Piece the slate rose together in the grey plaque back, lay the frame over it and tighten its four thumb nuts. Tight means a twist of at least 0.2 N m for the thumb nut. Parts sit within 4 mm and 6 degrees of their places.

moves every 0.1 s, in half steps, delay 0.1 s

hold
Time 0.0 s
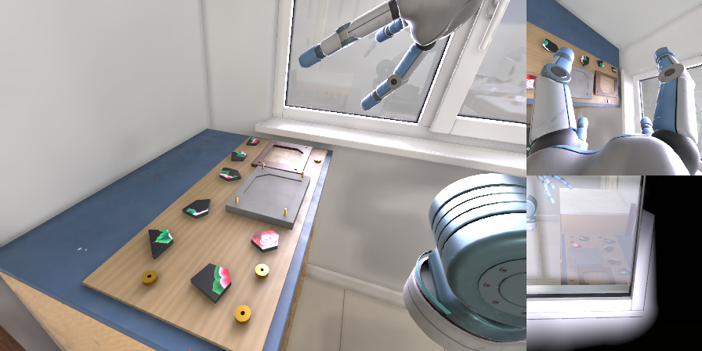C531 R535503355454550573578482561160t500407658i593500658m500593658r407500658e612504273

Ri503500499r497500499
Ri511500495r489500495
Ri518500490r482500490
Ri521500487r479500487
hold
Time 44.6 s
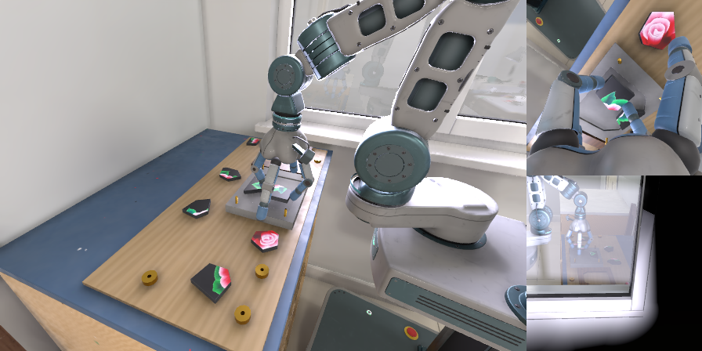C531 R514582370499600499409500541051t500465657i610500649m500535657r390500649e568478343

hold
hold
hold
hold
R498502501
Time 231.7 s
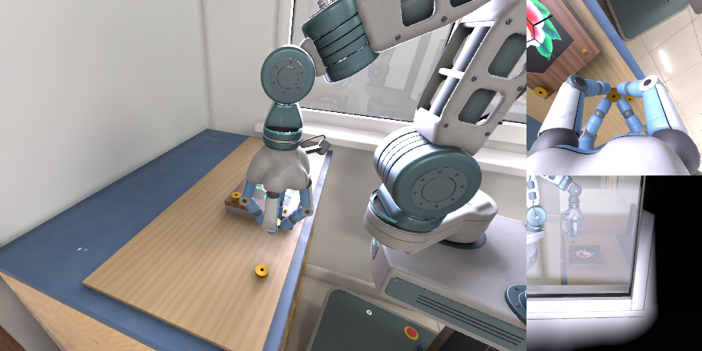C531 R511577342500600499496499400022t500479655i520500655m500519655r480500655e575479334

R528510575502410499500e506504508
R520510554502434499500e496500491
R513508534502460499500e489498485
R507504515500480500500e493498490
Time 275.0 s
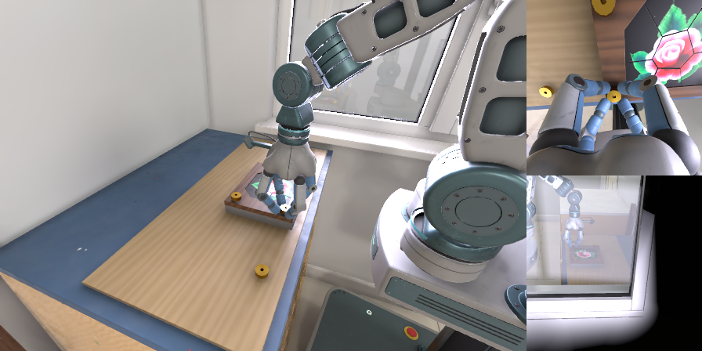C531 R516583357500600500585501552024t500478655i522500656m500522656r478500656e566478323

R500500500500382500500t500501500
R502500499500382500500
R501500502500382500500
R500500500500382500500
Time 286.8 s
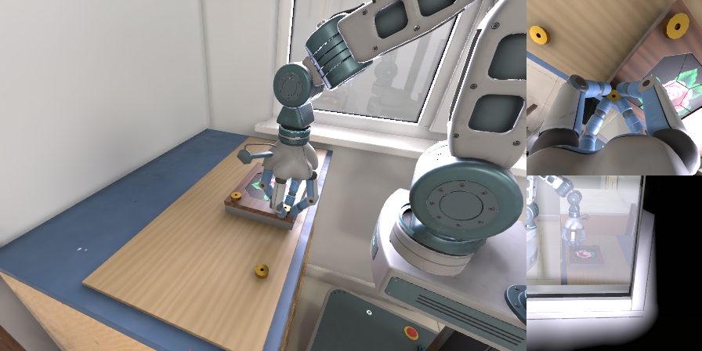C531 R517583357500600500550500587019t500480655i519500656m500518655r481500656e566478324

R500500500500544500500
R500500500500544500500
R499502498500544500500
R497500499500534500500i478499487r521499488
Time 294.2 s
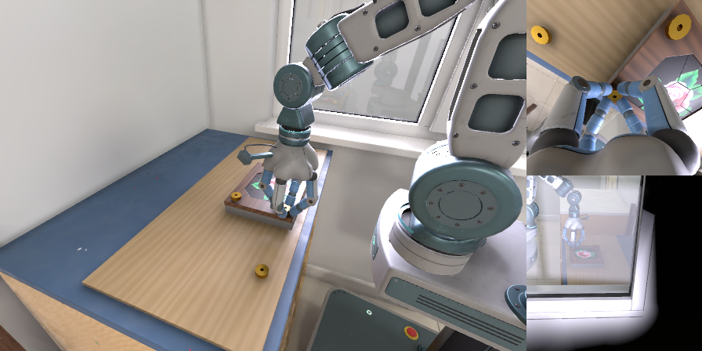C531 R517583356500600500553500585019t500481656i520500656m500519655r482500656e566478324

R499500503500544500500
R501500502500544500500
R499500503500544500500
R499500503500534500500i477499487m500480489r520499489
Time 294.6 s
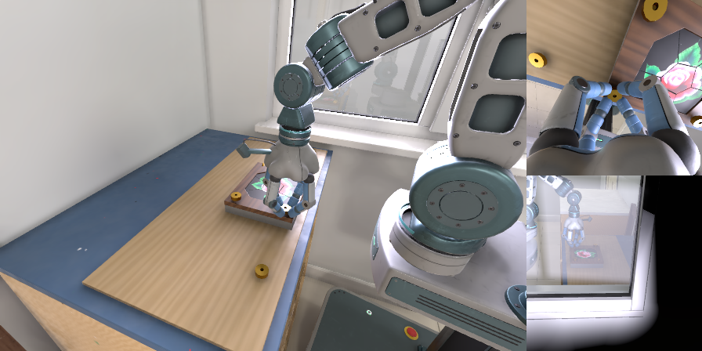C531 R517583356500600499576500565019t500481656i521500656m500519655r482500656e566478324

R499500503500522500500i477499487r520499488
R500500500500516500500i478499487r521499488
R500500500500514500500i478499487r521498488
R500500500500514500500i478498487r521498488
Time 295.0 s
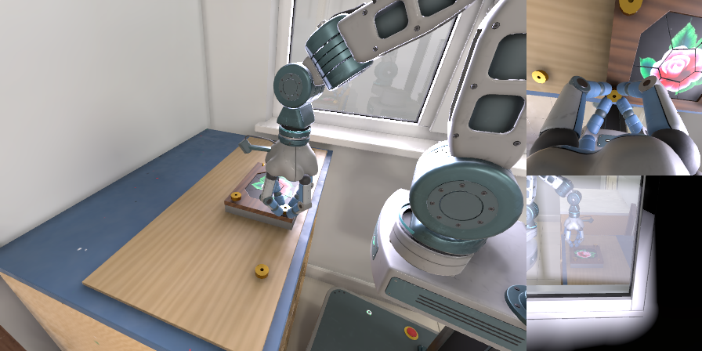C531 R516583356500600499586500551019t500481656i519500656m500519655r482500656e566478324

R500500500500518500500i479498488m499481489r521498488
R501500502500528500500i479498488m499481489r521498488
R501500502500536500500i478498488m499481489r521498488
R500500500500532500500i478498488m499481490r521498488
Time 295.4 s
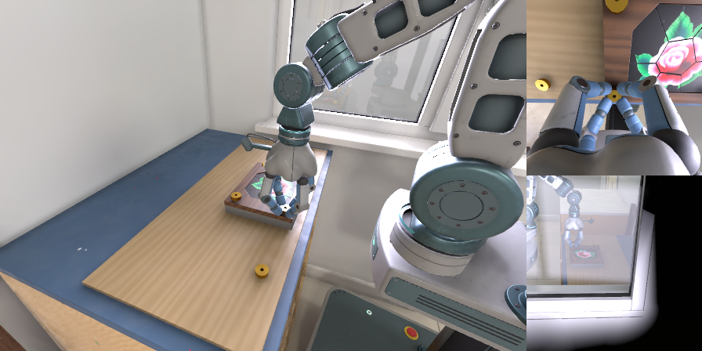C531 R516583357500600499593500537019t500481656i519500656m500519655r481500656e566478324

R500502500500522500500i478498487m499480489r521498488
R501502502502518499500i478498487m499480489r522498488
R501500502500516500500i478497487m499480489r522497488
R501502502500516500500i478497487m499481489r521497488
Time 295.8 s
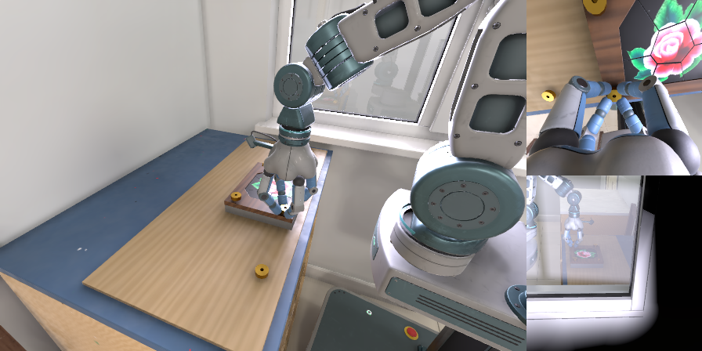C531 R517583356500600500597500522020t500480656i520500656m500519655r482500656e566478323

R501502502500516500500i477497487m499481489r521497488
R501502502500516500500i478497487m499481489r521497488
R501502502500516500500i478497487m499481490r521497488
R501500502500516500500i478497487m499481490r521497488
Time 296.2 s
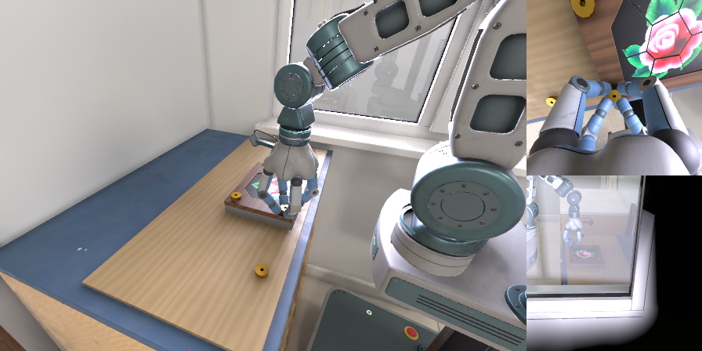C531 R517583356500600499599500512019t500480656i520500656m500518655r482500656e566478323

R501500502500516500500i478497487m499481489r521497488
R500502500500516500500i478497488m498481490r521496488
R500502500502518499500i479496488m498482490r522496488
R500502500502526499500i478496487m498482490r521496488
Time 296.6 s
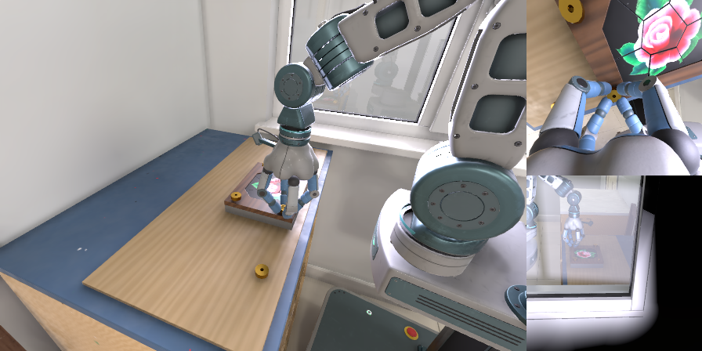C531 R517583356500600499600500500019t500480656i519500655m500518655r482500656e566478323

R501502502500536500500i478496487m498482490r521496488
R501502502500532500500i478496487m498482490r521496488
R501502502500522500500i479496488m498482490r522496488
R500502500500518500500i479496488m498482490r522496488
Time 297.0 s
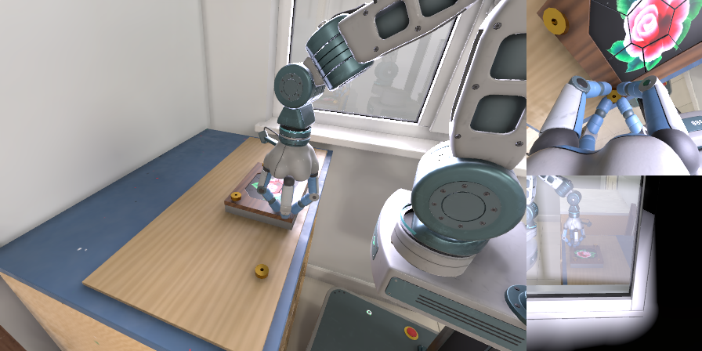C531 R516583357500600500598500480019t500480656i519500655m500519655r481500656e566478323

R500502500500518500500i479496488m498482490r522496488
R500500500500494500500i479496488m498482490r523496487
Ri478496487m498481490r523496487
Rt500514493i478496487m498482490r522496487
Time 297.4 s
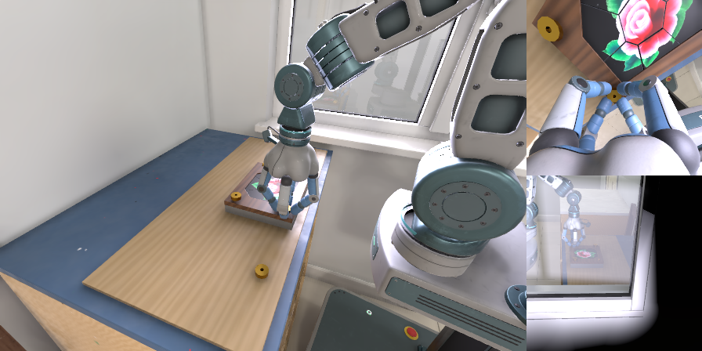C531 R516583356499600500598501479019t500480656i520500655m500519655r481500656e567478323

Ri478496487m498482490r522496487
Ri478496487m498482490r522496487
Rt500507497i489498495m499491496r512498495
Rt500499500i499500500m500499500r500500501
R500494500500498500500t500498500i502500500m500502500r498500500
R499486498501496502500t500496500i504500500m500504500r496500500
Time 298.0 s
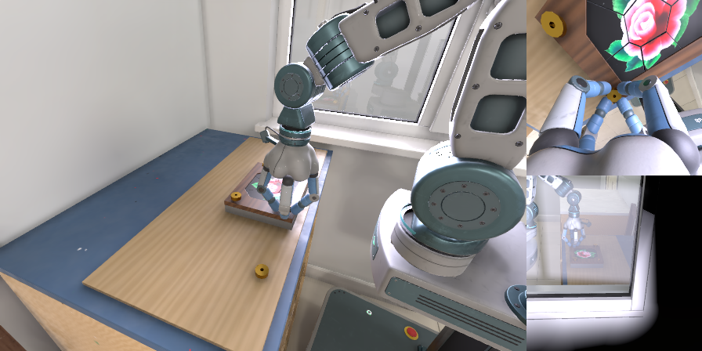C531 R517583356499600500598500480023t500478657i521500656m500520656r479500657e567478323

R496474491502480504500i504500499m500504499r496500499
R493462479506456508500t500497500i503500500m500503500r496500500
R490458467511430510500t500497501i502500501m500503501r496500500
R488460459515412513500t500497501i503500502m500503502r496500501
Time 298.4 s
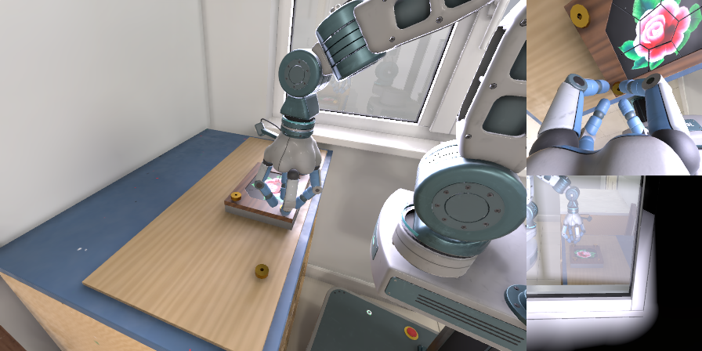C531 R515576353494600503599506510031t500475657i525500656m500524656r475500657e574478318

R484462455518402511500t500497501m500503502
R484462455523400512500i502500501m500503501
R483468453524400509500
R482478451524400504500i501500500r499500500
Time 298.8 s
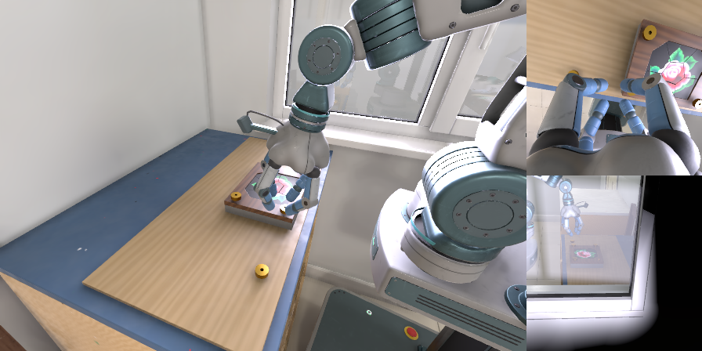C531 R512569344482598509573507568036t500472657i527500657m500527657r473500658e584478313

R480494452521400497500
R481512454518400487500
R479528454512400479500e453492513
R480536456508402474500e434492515
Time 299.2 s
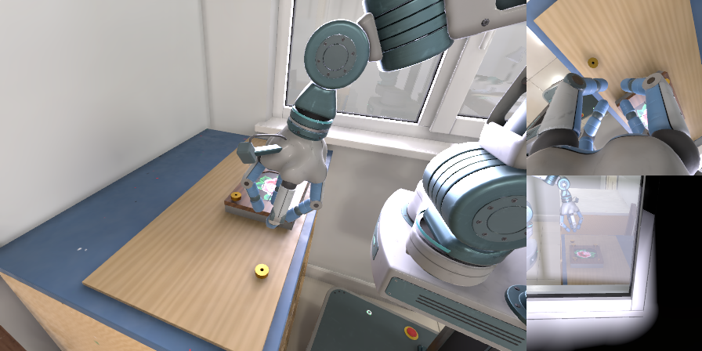C531 R508569334480598509508493599037t500472657i528500657m500528657r472500658e587479314

R480538456504402474500
R479538459500404476500
R484542465497416479500
R490546474496438486500
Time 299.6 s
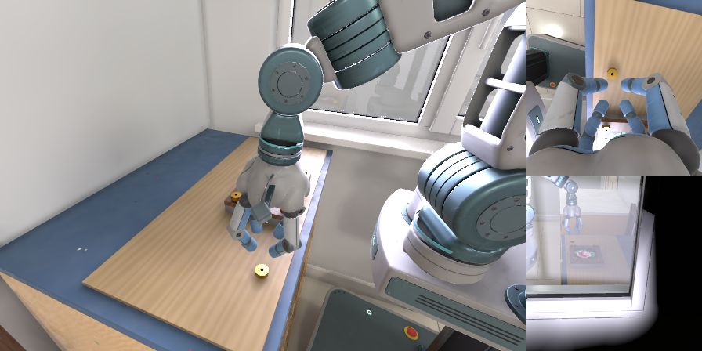C531 R504578324497600502435497576037t500472657i528500657m500528657r472500658e568478318

R493542485497464493500
R498532495
R499520498498496501500
hold
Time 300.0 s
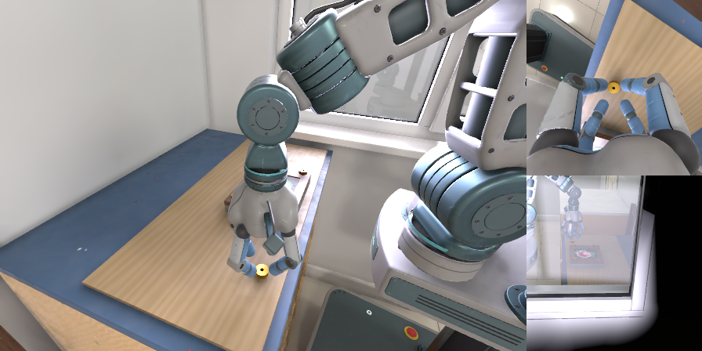C531 R503585322501600500423500564037t500472657i528500657m500528657r472500658e562479319

R501502502
hold
hold
R500502500
R500506500
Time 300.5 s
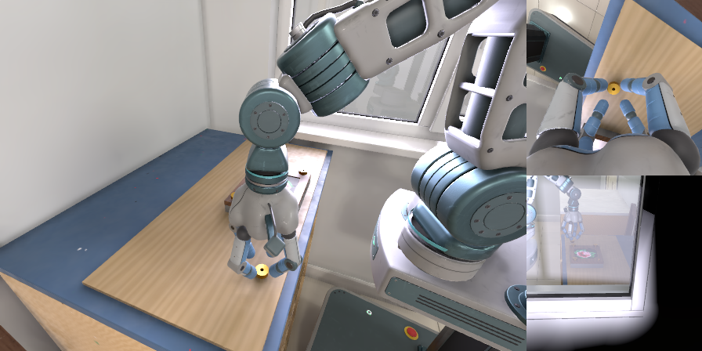C531 R503586322500600500423500564037t500472657i528500657m500528657r472500658e562479319

R502510499502500499500
R503510501
R500510500
R500510500
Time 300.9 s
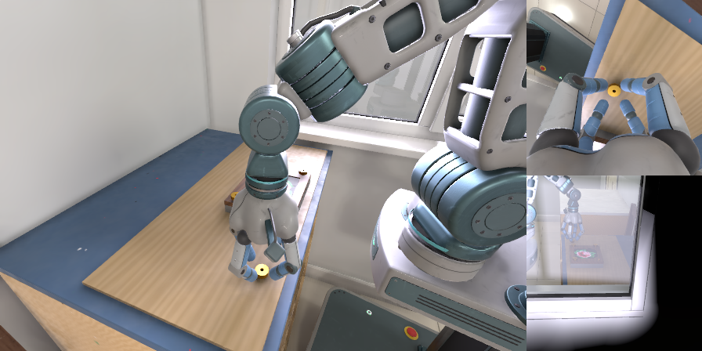C531 R503588322500600501423500564037t500472657i528500657m500528657r472500658e560479319

R500512500
R500512500
R500510500
R500510500
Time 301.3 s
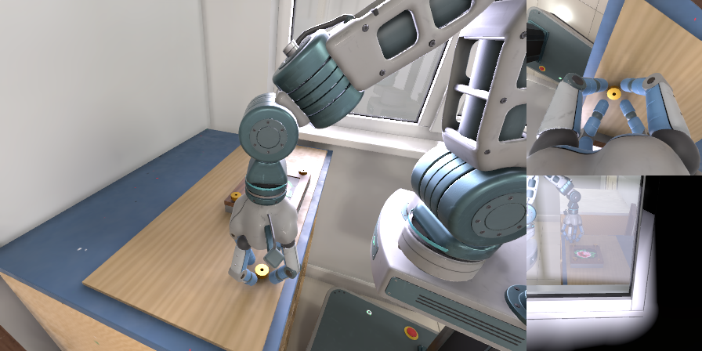C531 R503590322500600501423500564037t500472657i528500657m500528657r472500658e559479319

R501508502
hold
hold
R500500500
hold
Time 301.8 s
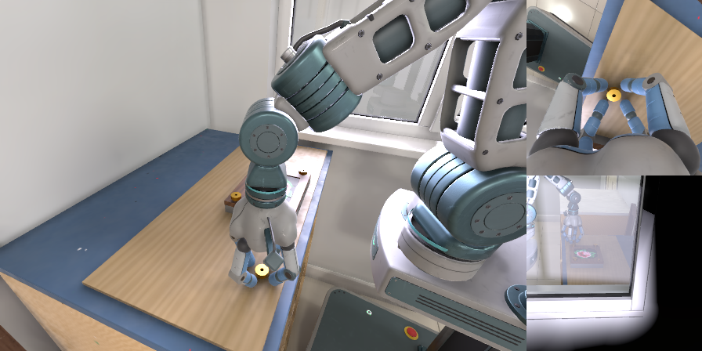C531 R503592322500600501423500564037t500472657i528500657m500528657r472500658e558479319

Rt500505500i495500500m500495500r505500500
R500500500498498501500
R500502500t500505500i495500500m500495500r505500500
Rt500505500i495500500m500495500r505500500
Rt500505500i495500500m500495500r505500500
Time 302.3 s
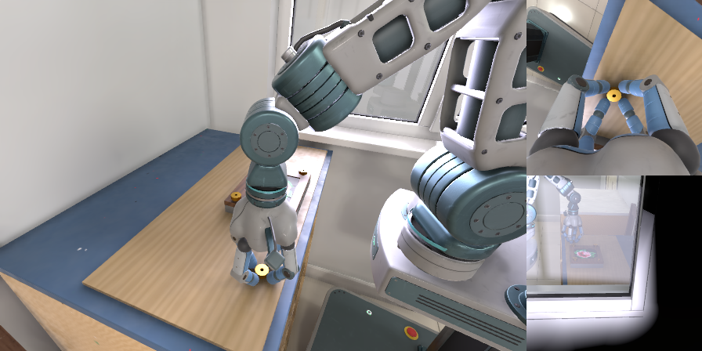C531 R503592322500600500423500563027t500477658i523500657m500523657r476500658e558479319

Rt500502499i498500499m500498499r503500499
R499502498t500504498i494500497m500494497r508500497
Rt500506497i490500495m500490495r512500495
R500496500t500506497r509500496
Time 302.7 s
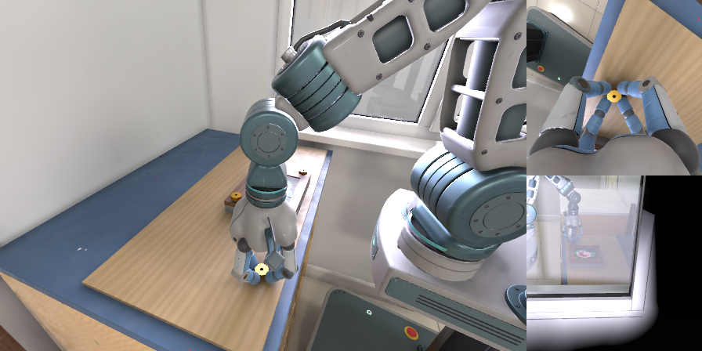C531 R503592322500600500422500563021t500480657i520500657m500520657r480500657e558479319

R500484500
R501466502500498500500
R501450506500496500500i491500496m500490496
R500446524500484500500t500506497i490500495m500489495r509500496
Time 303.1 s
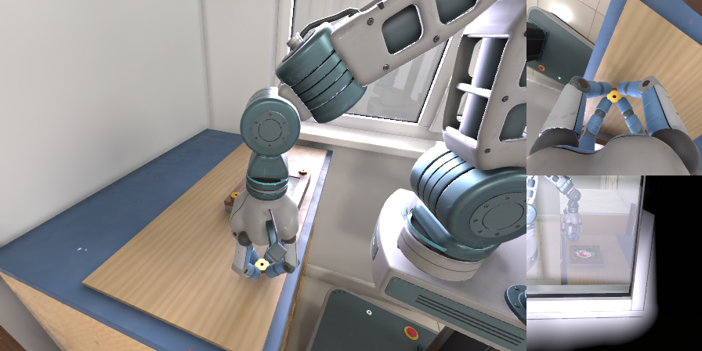C531 R503585322500600500422500562020t500481657i520500657m500520657r480500657e562478319

R500452548500462500500
R501466579500438500500
R501480605502418499500
R500490621502404499500e483500536
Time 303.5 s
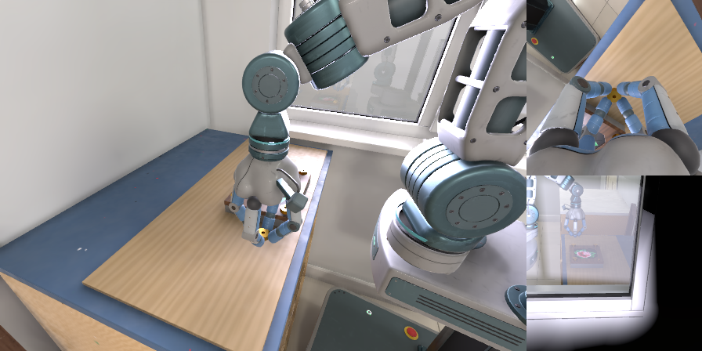C531 R503577338499600500403499525020t500481656i519500656m500520657r480500657e566478324

R500492625502400499500
R502494626502400499500
R501496627502400499500
R500500625502400499500
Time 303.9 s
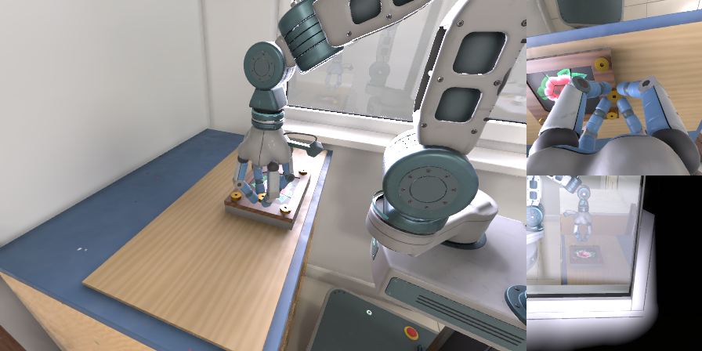C531 R503576364500600500411500454020t500481656i519500656m500520657r480500657e560478335

R502502624502398499500
R502506624502398499500
R501508627501400502500
R502510620501404502500
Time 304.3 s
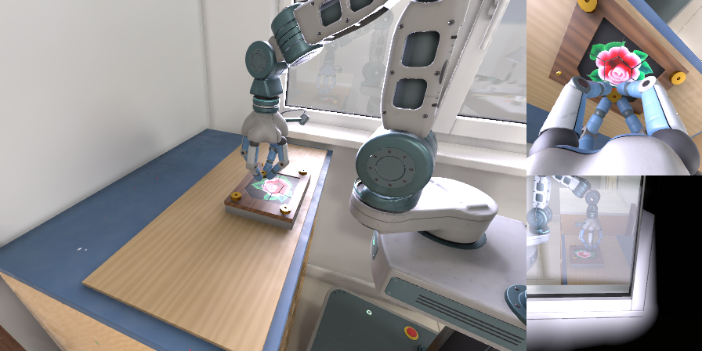C531 R503577391500600499465499406020t500481656i519500656m500520657r480500657e553478352

R503510613503410501500e471508577
R501508590503426501500
R500506559502450499500m501489495
R501504532500474500500m501489495
